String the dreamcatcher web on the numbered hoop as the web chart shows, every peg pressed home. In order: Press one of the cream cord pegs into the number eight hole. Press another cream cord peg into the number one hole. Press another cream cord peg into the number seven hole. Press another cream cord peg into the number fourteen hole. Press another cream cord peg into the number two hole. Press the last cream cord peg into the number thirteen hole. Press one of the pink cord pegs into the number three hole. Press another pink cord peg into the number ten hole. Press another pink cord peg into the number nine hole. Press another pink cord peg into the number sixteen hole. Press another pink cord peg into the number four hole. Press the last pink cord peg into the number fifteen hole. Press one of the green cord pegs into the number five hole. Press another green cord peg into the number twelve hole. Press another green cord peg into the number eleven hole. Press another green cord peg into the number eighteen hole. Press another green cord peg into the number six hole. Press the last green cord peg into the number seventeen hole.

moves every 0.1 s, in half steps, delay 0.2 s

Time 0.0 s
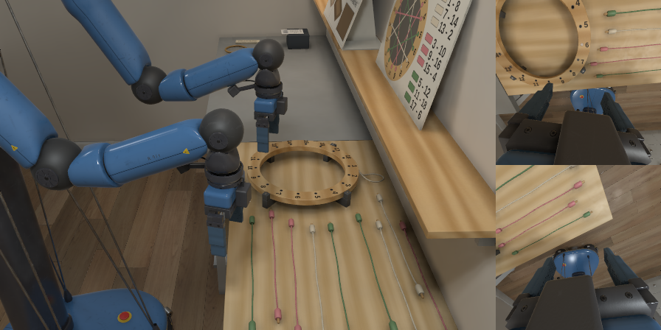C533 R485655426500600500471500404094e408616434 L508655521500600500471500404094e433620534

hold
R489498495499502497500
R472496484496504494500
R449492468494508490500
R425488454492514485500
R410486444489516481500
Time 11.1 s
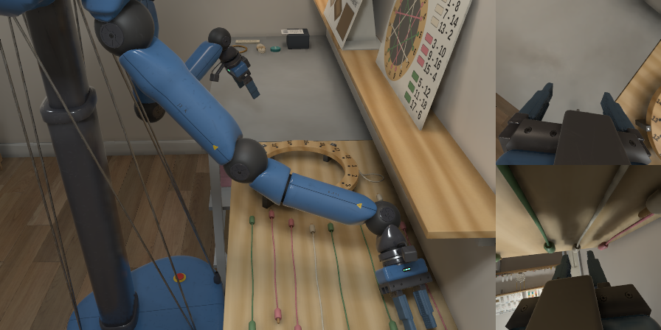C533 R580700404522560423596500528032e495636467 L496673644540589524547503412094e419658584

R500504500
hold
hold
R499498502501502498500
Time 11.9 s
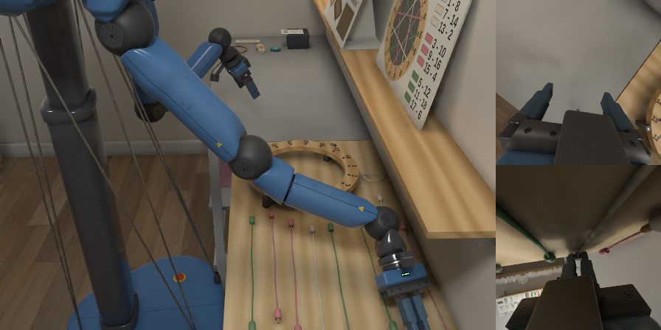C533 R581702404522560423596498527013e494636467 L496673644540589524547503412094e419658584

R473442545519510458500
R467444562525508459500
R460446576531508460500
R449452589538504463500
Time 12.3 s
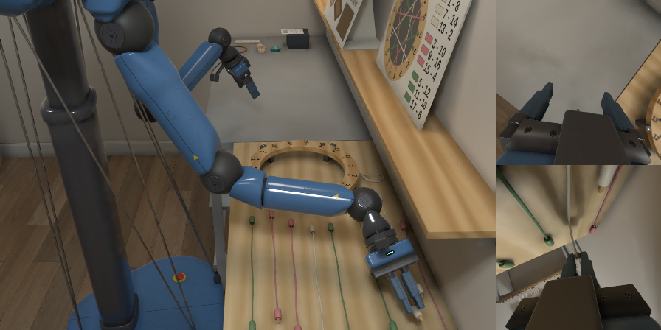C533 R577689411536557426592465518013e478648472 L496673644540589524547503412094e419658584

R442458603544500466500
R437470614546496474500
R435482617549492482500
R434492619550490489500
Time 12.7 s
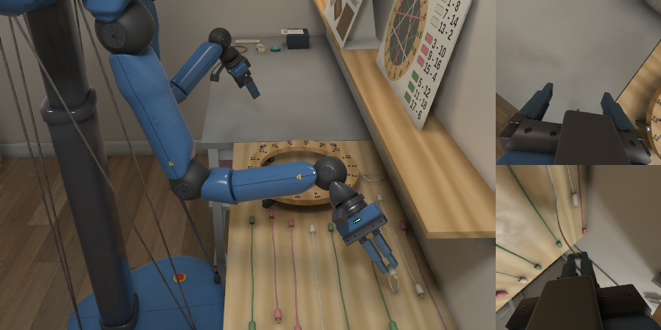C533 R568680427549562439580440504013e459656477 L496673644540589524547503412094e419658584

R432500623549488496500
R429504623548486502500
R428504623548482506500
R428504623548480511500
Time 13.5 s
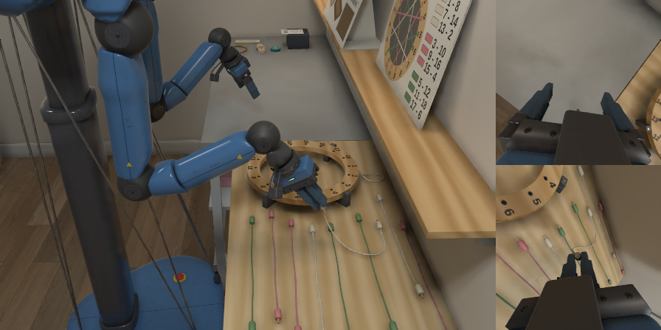C533 R537677483558581505579445472013e428658481 L496673644540589524547503412094e419658584

R419512623540470531500
R420518616538468537500
R422528606533468541500
R445530575524476537500
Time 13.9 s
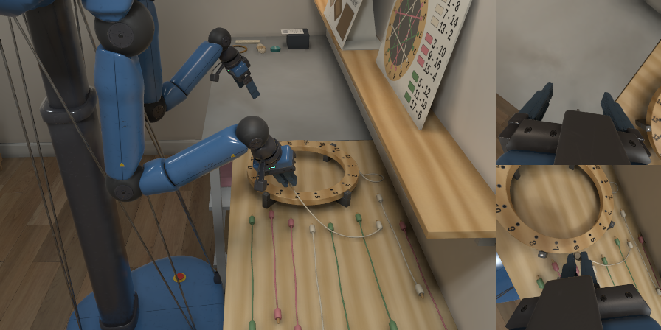C533 R520679510538583540592470476013e424657480 L496673644540589524547503412094e419658584

R472530538513488527500
R489522513505496516500
R496512503
hold
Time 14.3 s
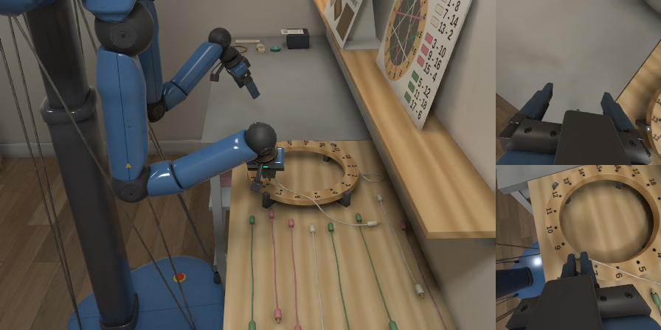C533 R509685527509580559599497489013e427658479 L496673644540589524547503412094e419658584

hold
R500500500
hold
hold
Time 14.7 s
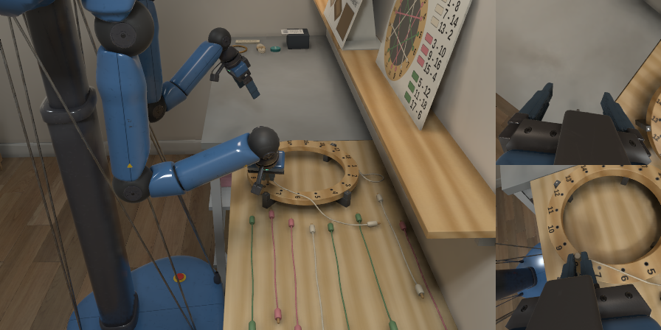C533 R508687527506580560599500489013e428658479 L496673644540589524547503412094e419658584

R497502501
R496506503
R497508501
R500508500
R500506500
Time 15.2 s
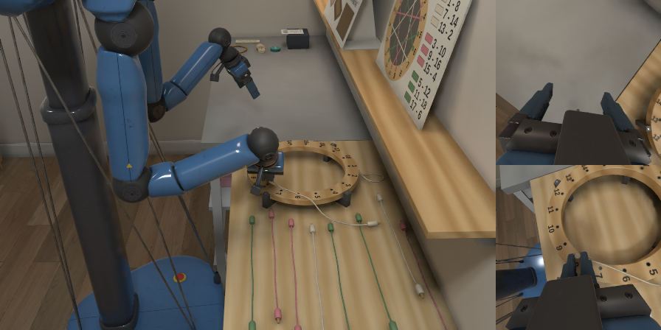C533 R508688527506580560599500489013e427658479 L496673644540589524547503412094e419658584

R500506500
hold
hold
hold
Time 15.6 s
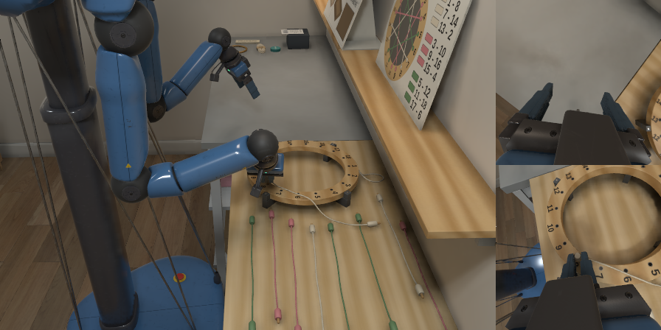C533 R508689527507580560599500489013e427658479 L496673644540588524547503412094e419658584

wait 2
R501506498
R499510497
R499514497
R499518497
R499522497
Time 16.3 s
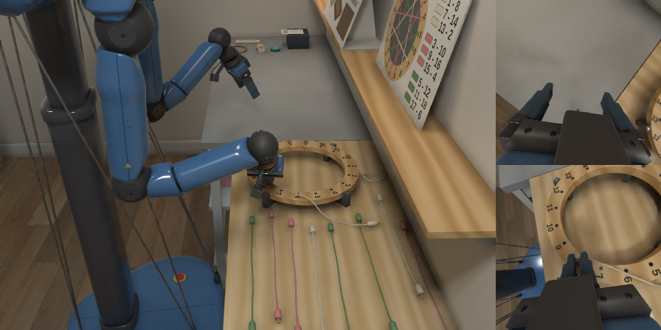C533 R508689527507579560599500489013e427658479 L496673644540588524547503412094e419658584

R498522499
R498514499
hold
R500508500
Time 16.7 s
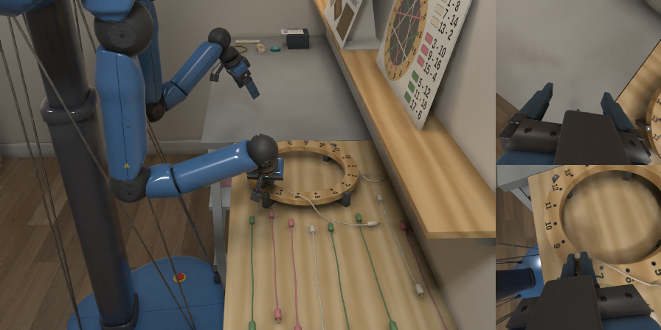C533 R508691527507579561599499489013e426658479 L496673644540588524547503412094e419658584

R499502502
hold
hold
hold
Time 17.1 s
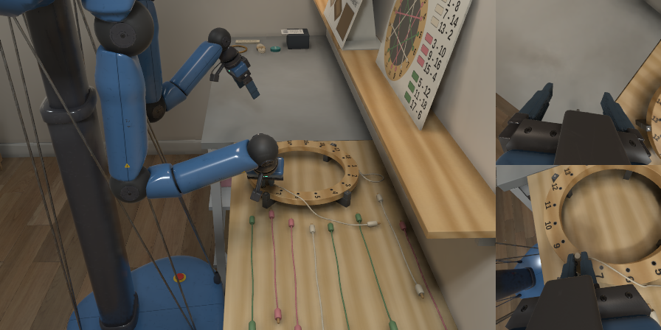C533 R508691527507580560599500489013e426658479 L496673644540589524547503412094e419658584

hold
hold
R500502500499500502510
hold
R499502502500500500500
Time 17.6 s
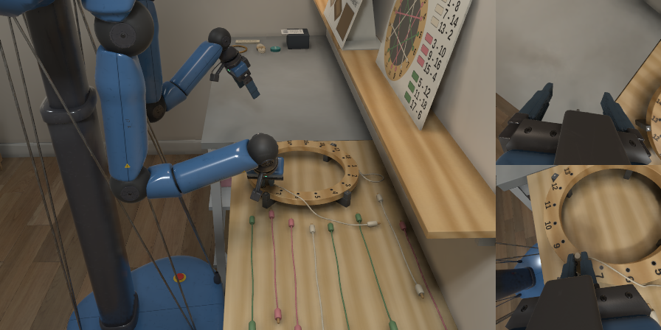C533 R508691527507580560599500489013e426658479 L496673644540588524547503412094e419658584

hold
R500500500
hold
R502490492501502498503
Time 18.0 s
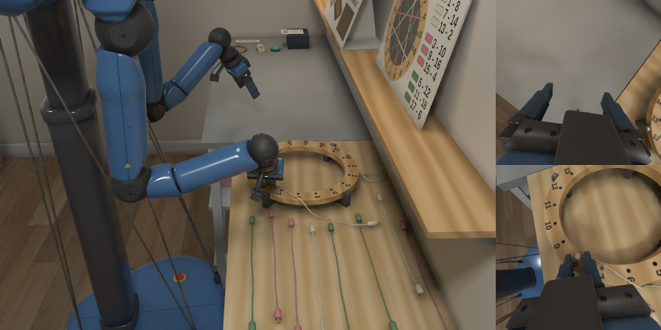C533 R508692527506580560599500489023e426658479 L496673644540589524547503412094e419658584

R502472479501508494500
R507464472504524496500
R514466471508544506500
R522472473512558517500
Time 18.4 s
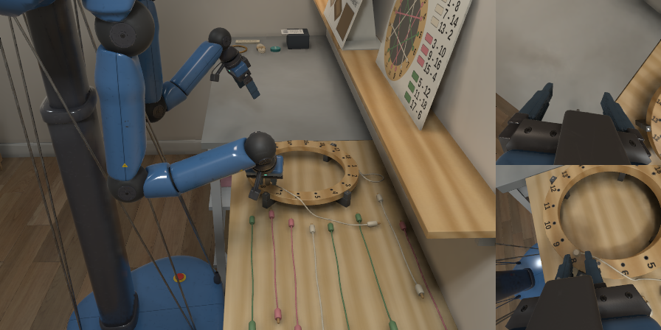C533 R508689525510579560599498486026e425657479 L496673644540589524547503412094e419658584

R534480477513560522500
R539490479517560524500
R543496481519560525500
R544498484521558526500
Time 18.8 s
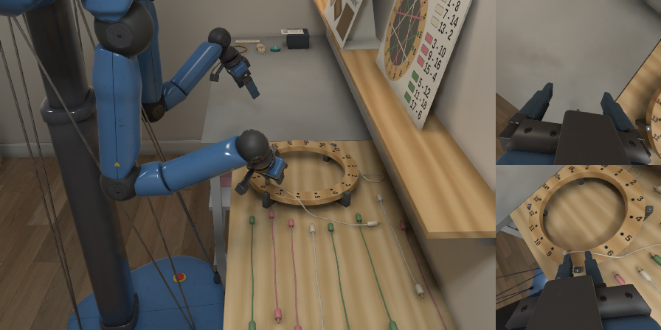C533 R514682518527576559583513445026e421657480 L496673644540588524547503412094e419658584

R544498484521558526500
R544500484522556527500
R544500484525556526500
R545498482528556525500
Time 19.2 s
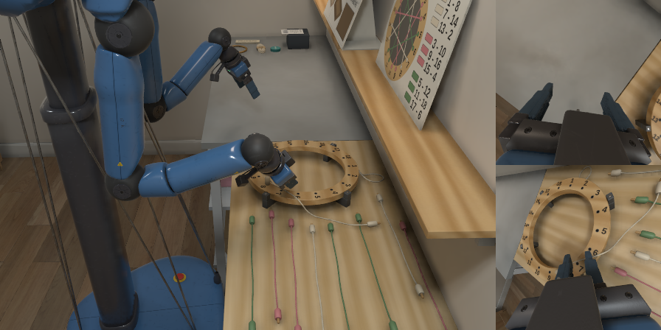C533 R524682514538573556547537420026e423657481 L496673644540589524547503412094e419658584

R543498481528556525500
R542500483528554525500
R543498481530554524500
R543498481532554525500
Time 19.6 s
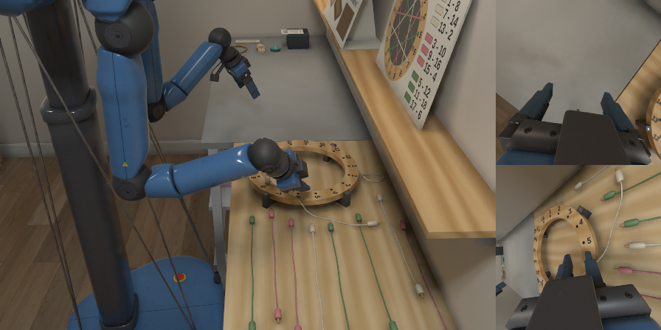C533 R533682510547570553502560420026e427658481 L496673644540589524547503412094e419658584

R543500481532554525500
R545500482533552523500
R543500481536552522500
R543500481538552523500
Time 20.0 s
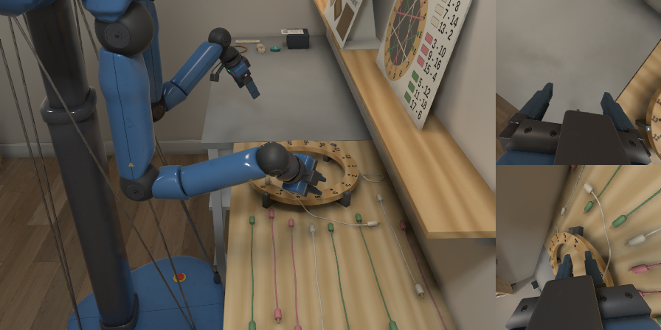C533 R542682507555567550466572440026e431658481 L496673644540589524547503412094e419658584

R545500482538550521500
R545502482538550521500
R545504482540550522500
R542506483542548523500
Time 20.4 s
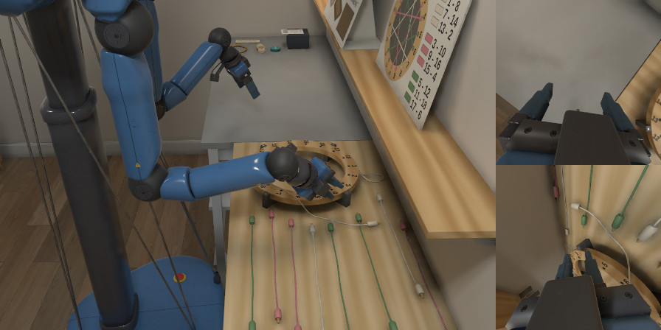C533 R553682502563563545435575487026e436658481 L496673644540589524547503412094e419658584

R541506485543546521500
R543506486541546521500
R545508487543546521500
R542512487545546522500
